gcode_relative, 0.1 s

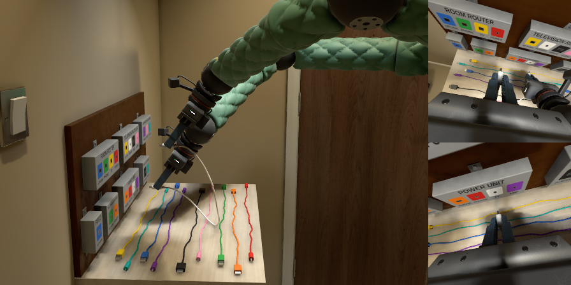R 976 -73 900, 60 -1 -80, -2 -100 0, 10. L 918 78 1058, 60 -1 -80, -2 -100 0, 10. Base. Camera 759 1258 1300, 4 -98 -20, -100 -4 0

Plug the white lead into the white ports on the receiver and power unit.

T1 G91 G1 X5.6 Y0.1 Z0.5 A0.0 B0.0 C0.0 S0.0
T2 G91 G1 X2.4 Y0.0 Z-0.6 A0.0 B0.0 C0.0 S0.0
